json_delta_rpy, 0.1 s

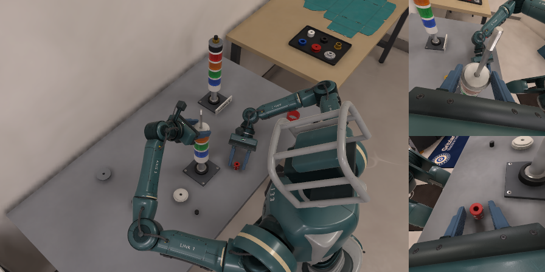R 367 -141 20, -28 77 -57, 94 35 0, 46. L 469 -38 277, -14 -81 -57, -99 17 0, 57. Base. Camera -38 552 1239, 39 -47 -79, -77 -64 0

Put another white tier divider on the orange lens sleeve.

{"left": {"position": {"x": -0.6, "y": 0.5, "z": -0.6}, "grip": 0.45}}
